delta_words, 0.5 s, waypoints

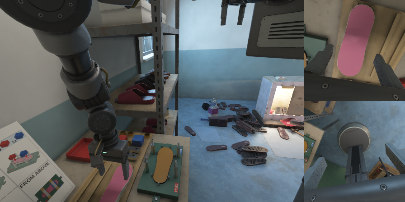R 382 -49 799, 0 100 0, 88 0 48, 110. L -146 397 361, 0 100 1, -97 0 24, 76. Base. Camera 488, -2 38 92, 100 6 0

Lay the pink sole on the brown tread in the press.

R right 0 L right 1 down 54 away 2 tipaway 0 B500500500
